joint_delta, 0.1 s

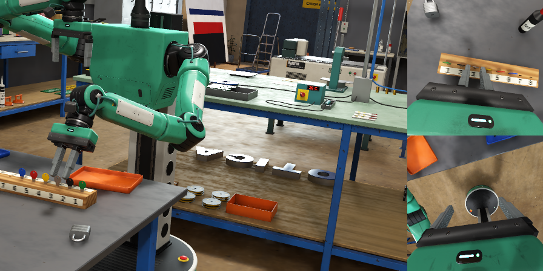R joints 108 14 -80 95 -71 103 -95, 501 28 291, 0 0 -100, 0 -100 0, 110. L joints 60 23 -38 70 30 -81 30, 844 272 63, 57 6 -82, 11 -99 0, 23. Torso joints 580. Camera 1867 1080 499, -89 -38 -24, -41 91 9

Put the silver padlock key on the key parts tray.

L499496499485497515496500
